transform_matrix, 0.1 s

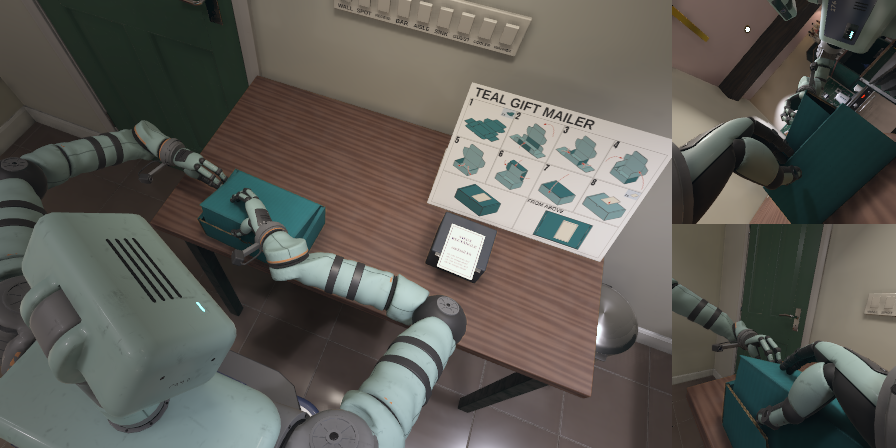R 441 134 909, 1 73 -68, 86 35 38, 58, tips 12 4 105, 17 73 105, 4 76 105. L 514 225 876, -3 -76 -65, 5 65 -76, 14, tips 13 -26 105, 18 -52 105, 3 -53 105. Base. Camera 91 -223 1686, 46 17 -87, 38 -93 2
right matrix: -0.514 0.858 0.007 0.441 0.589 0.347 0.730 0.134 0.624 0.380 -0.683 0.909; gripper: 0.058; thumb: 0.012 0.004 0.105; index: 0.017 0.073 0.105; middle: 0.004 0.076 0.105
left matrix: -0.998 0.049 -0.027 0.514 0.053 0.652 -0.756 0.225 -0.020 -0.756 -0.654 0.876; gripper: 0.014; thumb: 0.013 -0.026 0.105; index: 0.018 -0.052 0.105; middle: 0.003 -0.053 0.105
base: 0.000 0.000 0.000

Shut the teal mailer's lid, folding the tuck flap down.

right matrix: -0.510 0.860 -0.008 0.442 0.585 0.354 0.730 0.135 0.631 0.368 -0.683 0.906; gripper: 0.041; thumb: 0.013 0.011 0.105; index: 0.017 0.070 0.105; middle: 0.004 0.074 0.106
left matrix: -0.998 0.041 -0.038 0.514 0.055 0.668 -0.742 0.225 -0.005 -0.743 -0.669 0.865; gripper: 0.000; index: 0.018 -0.051 0.105; middle: 0.004 -0.031 0.095
